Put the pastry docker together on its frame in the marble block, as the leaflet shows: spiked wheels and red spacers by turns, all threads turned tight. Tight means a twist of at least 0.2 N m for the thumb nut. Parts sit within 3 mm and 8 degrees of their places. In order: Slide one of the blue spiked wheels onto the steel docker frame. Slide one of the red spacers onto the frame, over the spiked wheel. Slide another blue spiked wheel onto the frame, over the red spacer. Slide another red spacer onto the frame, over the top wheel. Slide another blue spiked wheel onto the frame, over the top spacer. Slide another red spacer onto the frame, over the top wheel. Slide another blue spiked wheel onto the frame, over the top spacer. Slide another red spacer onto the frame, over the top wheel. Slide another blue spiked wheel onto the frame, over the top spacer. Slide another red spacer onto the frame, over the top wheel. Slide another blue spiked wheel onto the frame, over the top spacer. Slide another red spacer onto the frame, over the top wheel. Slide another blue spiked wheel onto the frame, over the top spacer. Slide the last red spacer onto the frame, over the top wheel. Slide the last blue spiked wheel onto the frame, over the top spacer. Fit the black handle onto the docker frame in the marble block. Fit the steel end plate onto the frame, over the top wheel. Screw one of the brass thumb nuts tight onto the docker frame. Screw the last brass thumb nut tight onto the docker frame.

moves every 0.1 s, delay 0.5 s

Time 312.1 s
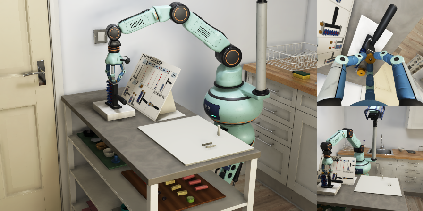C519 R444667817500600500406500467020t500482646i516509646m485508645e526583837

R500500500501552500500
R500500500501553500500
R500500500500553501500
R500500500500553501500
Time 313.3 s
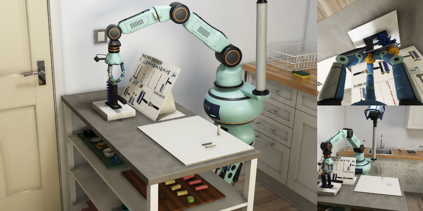C519 R444667817500600500548500588020t500482646i516509646m485509645e526583837

Rt500505498i491497497m506498498
Rt500504498i493498497m505498498
R500499500500497500500t500501499i498499499m502499499
R500499500500492500500t500499500i501500500m499500500
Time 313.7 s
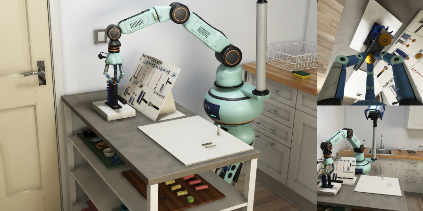C519 R444667817500600500588500548020t500482645i516509646m485509645e526583837

R500499500500474500500t500497500i502501500m498501500
R500500500500456500500t500498500
R500500500500448500500
R500500500500447500500
R500500500500447500500
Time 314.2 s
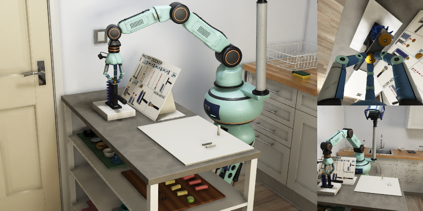C519 R444667817500600500587500549021t500482646i517510646m485509646e526583837

R500500500500446500500
R500500500499447500500
R499500500499446500500m501500499
R499500501500446500500
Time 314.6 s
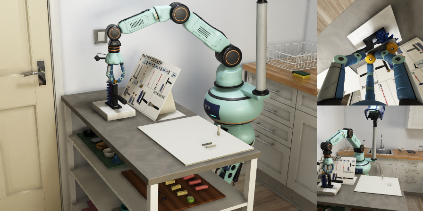C519 R444667817500600500547500588026t500479646i519511646m482510646e526583837

R500500500500446500500
R500500500500447499500
R500500500500448500500
R500500500500447500500
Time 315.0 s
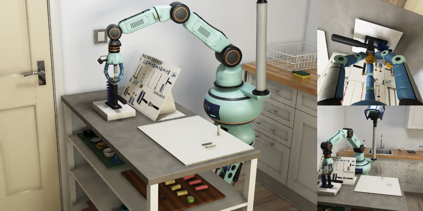C519 R444667817500600500468500595026t500479646i519511646m482511646e526583837

R500500500500447500500
R500500500500446500500
R500500500500446500500t500499500i501500500m499500501
R500500500500446500500
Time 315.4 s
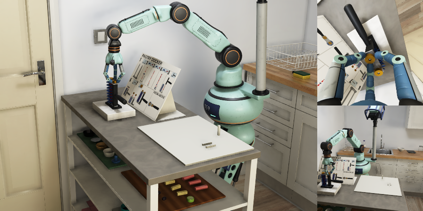C519 R444667817500600500409500541026t500479646i519511646m482510645e526583837

R500500500500447500500
R500500500500447500500i501501500m499501500
R500500500500447500500t500499500m499501500
R500500500500446500500t500499501
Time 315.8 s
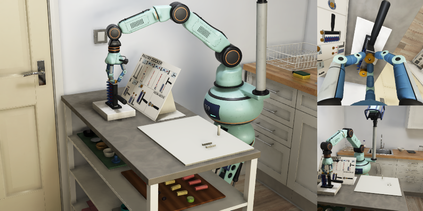C519 R444667817500600500407500462026t500479646i519511646m483511645e526583837

R500500500501447500500t500499501m499500501
R500500500501447500500t500499501m499500501
R500500499500446500500
R500500500500446500500
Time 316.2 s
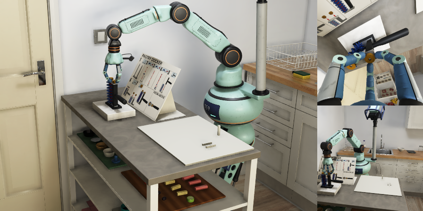C519 R444667817500600500464499407028t500478646i519511646m481511646e526583837

R500500500500447500500
R500500500500448500500
R500500500500450500500
R500500500500469500500
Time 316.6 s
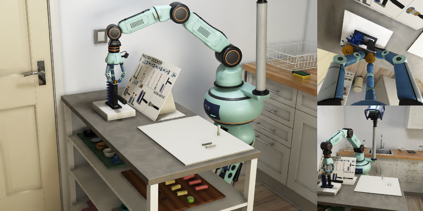C519 R444667817500600500543500410030t500477647i520511646m480512647e526583837

R500500500500489500500
hold
hold
Rt500505500i497498501m505497500
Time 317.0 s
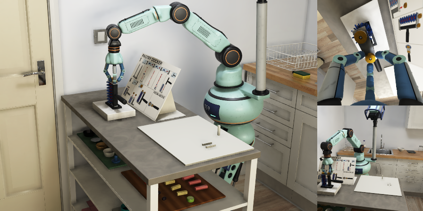C519 R444667817500600500595500469031t500477647i520511646m480512647e526583837

R500500500500502500500
R500500500500508500500t500505500i496498501m505497500
R500500500500515500500t500505500i495497500m505497500
R500500500500529500500t500503499i496498498m504498498
R500500500500542500500t500507496i490495494m510494494
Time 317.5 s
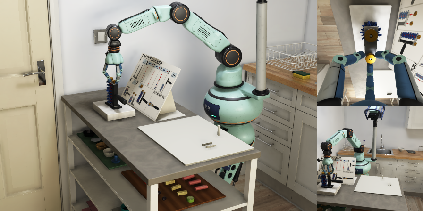C519 R444667817500600500600500497031t500477647i520511646m480512647e526583837

R500501500500547500500t500511494i484492491m515491491
R500500500500548500500t500512494i483491491m515491491
R500499500500548500500t500515493i479489488m518490489
R500499500500548500500t500516492i478489487m520489488
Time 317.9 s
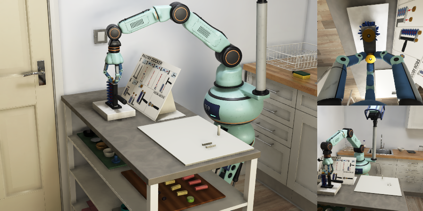C519 R444667817500600500599500485022t500482647i518510648m484509648e526583837

R501499500500548500500
R501499500500548500500
R500499499500548500500
R500499499500548500500
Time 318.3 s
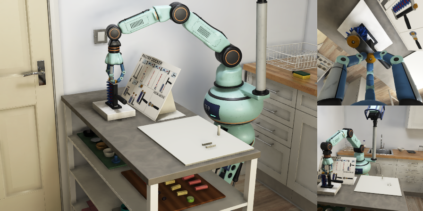C519 R444667817500600500567500426019t500483646i517509646m486508646e526583837

R500499500500549500500
R500499500500548500500
R500499500500548500500
R501499500500549500500
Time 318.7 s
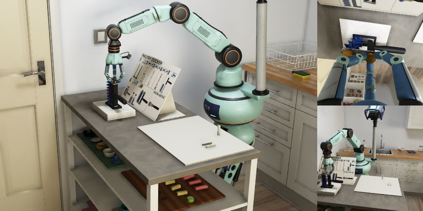C519 R444667818500600500500500400018t500483646i517509646m486507646e526583837

R501499500500549500500
R500499499500547501500
R500499499500541501500
R500499500500535500500
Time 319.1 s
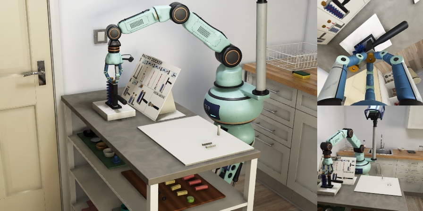C519 R444667817500600500433500426018t500483646i517509646m486507646e526583837

R500499500500532500500
R500499500500531500500
R500499500500532500500
R500499500500532500500
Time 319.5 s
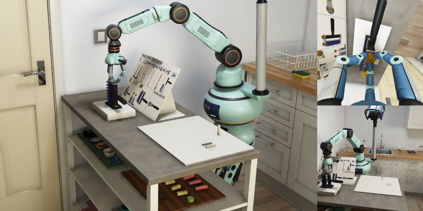C519 R444667817500600500400500490018t500483646i517509646m486507646e526583837

R500499500500531500500
R500499500500532500500
R501499500500532500500
R501499500500532501500
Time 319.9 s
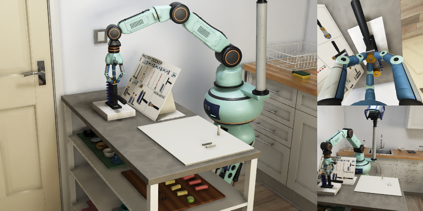C519 R444667817500600500409500540018t500483646i517509646m486508646e526583837

R500499500500532501500i475491487m516488489
R500499500500531500500
R500500501500523500500t501516492i473494486m514486490
R500500500500499500500t501516492i472495486m513484490
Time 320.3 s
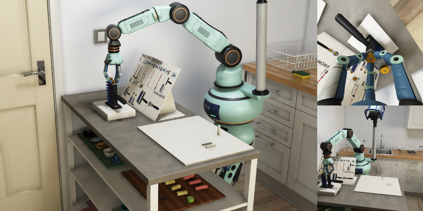C519 R444667817500600500438500578018t500483646i518508646m487509646e526583837

Rt501516492i475497487m516482488
hold
Rt501515492i477497488m517481487
hold
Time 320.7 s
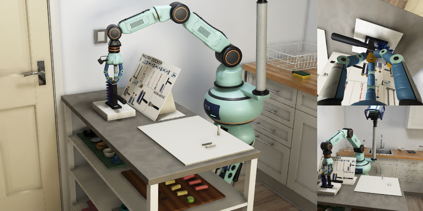C519 R444667817500600500481500598019t500483646i520505647m490511646e526583837

hold
R500499500500503500500t501515492i476498488m517481487
R500499500500506500500
R500500500500509500500t501515492m517480486
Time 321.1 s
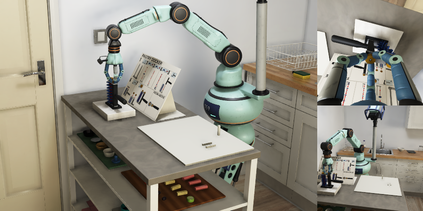C519 R444668817500600500480500598018t500484646i516506646m486511647e526583837

R500500500500510500500t501515492i475499487m516479486
R500499500500509500500
R500499500500509500500
R500499500500508501500t501515492i475501488m516478486
R501499500500506501500
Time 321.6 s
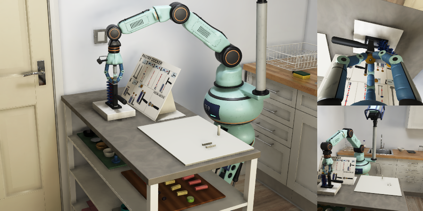C519 R444668817500600500486500599018t500484646i516506646m486511647e526583837

R501499500500504500500
R500499500500504500500t501514493i475502488m516476486
R500500500500504500500
R500500500500504500500
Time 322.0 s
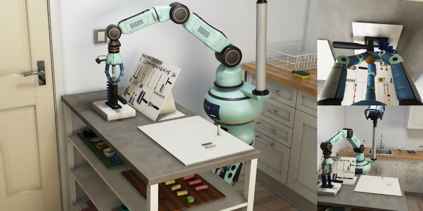C519 R444668817500600500499500600018t500484646i516505646m485511647e526583837

R500499500500503500500
R500500500500499500500
hold
hold
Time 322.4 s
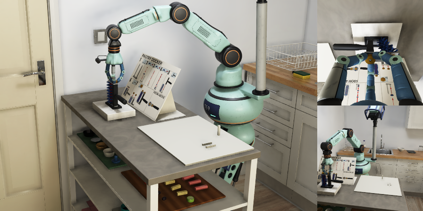C519 R444668817500600500505500600018t500484645i515506646m485511647e526583837

hold
hold
Rt501511494i482497491m517486489
Rt500504498i494500498m505494497
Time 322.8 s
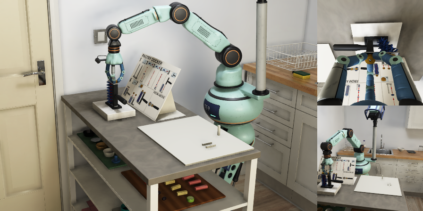C519 R444668817500600500505500600018t500484645i515507646m483510647e526583837

Rt500499500i501501500m499500500
Rt500497500i502502500m497501500
R500500500500501500500t500495500i504503500m495502500
Rt500482500i514511500m485508499
Rt500481501i519514500m485508500
Ri514509500m489506499
Ri506504500
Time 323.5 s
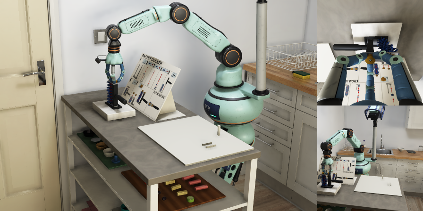C519 R444668817500600500505500600021t500483646i516507646m482511647e526583837

hold
hold
hold
R500498500
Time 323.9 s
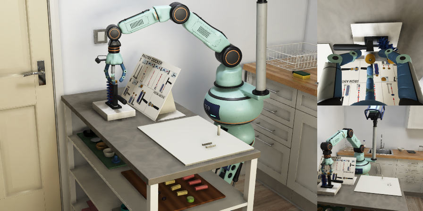C519 R444668817500600500506500600054t500466646i530518646m469517647e526583837

R500491500m501500500
R501482500
R503471501
R506465501
R513467503
R520472505
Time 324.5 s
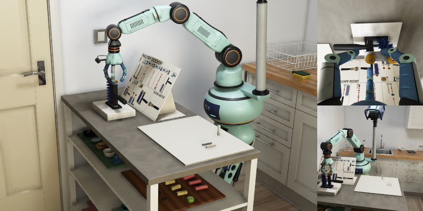C519 R444667817500600500506500600060t500462647i533519646m467519646e526583837

R527477506
R531483507
R525489506
R516494504
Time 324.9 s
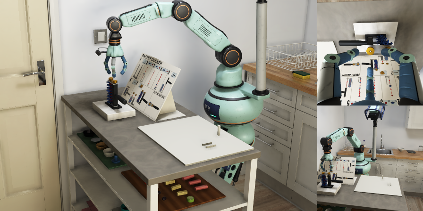C519 R446656818500600500506500600060t500462647i533519646m468519646e529579837

R508497502
hold
R501500500
hold
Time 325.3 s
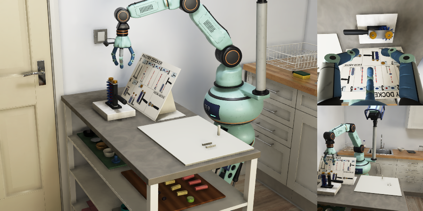C519 R457646820500600500506500600060t500462647i533519646m468519646e540568840

hold
hold
hold
hold
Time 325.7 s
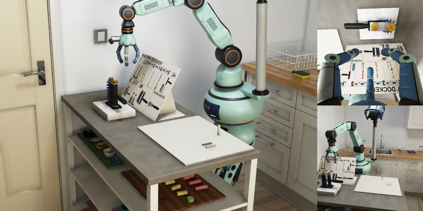C519 R461644821500600500506500600060t500462647i533519646m468519646e544565841

hold
hold
hold
hold
